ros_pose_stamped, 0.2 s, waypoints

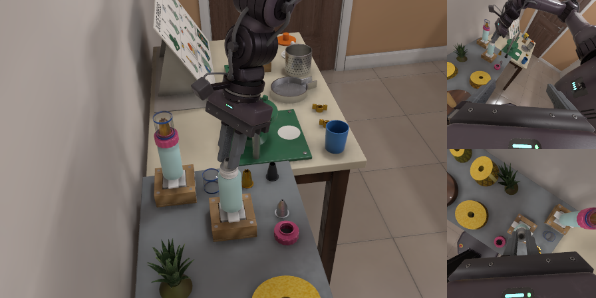R 518 -334 978, 25 17 -95, 56 -83 0, 16. L 309 47 1182, -5 -87 -50, -90 -18 40, 110. Camera 592 245 1497, -9 -76 -65, -98 16 -6
right_pose: {position: {x: 0.5178, y: -0.3338, z: 0.9779}, orientation: {x: -0.945, y: -0.290, z: -0.148, w: 0.044}}
right_gripper: {position: 0.0162}
left_pose: {position: {x: 0.3095, y: 0.0466, z: 1.1816}, orientation: {x: 0.725, y: -0.473, z: 0.249, w: 0.434}}
left_gripper: {position: 0.1100}

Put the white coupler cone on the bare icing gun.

right_pose: {position: {x: 0.5168, y: -0.3339, z: 0.9786}, orientation: {x: -0.944, y: -0.290, z: -0.149, w: 0.044}}
right_gripper: {position: 0.0442}
left_pose: {position: {x: 0.3093, y: 0.0469, z: 1.1815}, orientation: {x: 0.725, y: -0.473, z: 0.249, w: 0.434}}
